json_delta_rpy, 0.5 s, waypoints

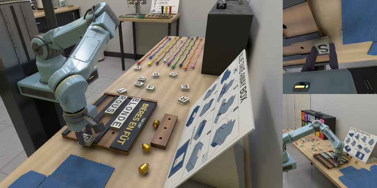R 497 -362 38, 2 0 -100, 1 -100 0, 33. Base. Camera 868 -736 473, -34 80 -49, 93 38 -4

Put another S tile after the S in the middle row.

{"arm": {"position": {"x": -0.2, "y": 65.4, "z": -3.7}, "rotation": {"roll": 0.1, "pitch": 0.1, "yaw": 0.0}, "grip": 0.01}}
